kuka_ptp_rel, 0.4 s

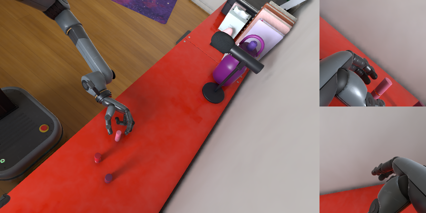R joints 29 56 -12 116 -123 62 -102, 577 -99 937, 24 72 -65, 95 -32 -1, 96, tips 17 -13 122, 29 106 124, 6 107 125, -18 107 121. L joints -15 45 -12 101 -128 -6 -112, 546 243 713, 65 -72 -23, -75 -66 -6, 42, tips 17 -17 124, 26 -75 125, 6 -76 125, -13 -40 67. Torso joints 492. Camera 673 22 1411, -9 51 -86, 77 58 26

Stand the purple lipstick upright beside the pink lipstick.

R: PTP_REL {A1 -0.11, A2 0.03, A3 0.07, A4 -0.16, A5 0.16, A6 -0.15, A7 -0.19}
L: PTP_REL {A1 -6.73, A2 -6.45, A3 12.47, A4 10.27, A5 -1.26, A6 18.17, A7 -7.02}
L: GRIP(41.9)
